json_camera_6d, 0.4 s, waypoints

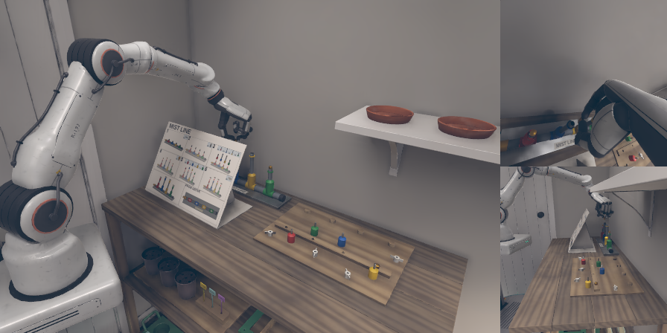R -57 -100 1260, -3 90 43, 96 -9 25, 0, tips 25 52 155, 26 80 157, 9 63 92, -15 60 82, -31 59 75. Base. Camera 639, 2 -91 -41
{"arm": {"position": [-0.057, -0.100, 1.260], "rotation": [-0.270, -0.425, 0.864, 0.962, -0.094, 0.255], "gripper": 0.000, "thumb": [0.025, 0.052, 0.155], "index": [0.026, 0.080, 0.157], "middle": [0.009, 0.063, 0.092], "ring": [-0.015, 0.060, 0.082], "little": [-0.031, 0.059, 0.075]}, "base": [0.000, 0.000, 0.000]}

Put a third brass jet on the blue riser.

{"arm": {"position": [-0.060, -0.086, 1.276], "rotation": [-0.268, -0.499, 0.824, 0.962, -0.098, 0.253], "gripper": 0.001, "thumb": [0.025, 0.056, 0.153], "index": [0.027, 0.076, 0.155], "middle": [0.009, 0.063, 0.093], "ring": [-0.015, 0.060, 0.082], "little": [-0.031, 0.059, 0.074]}, "base": [0.000, 0.000, 0.000]}
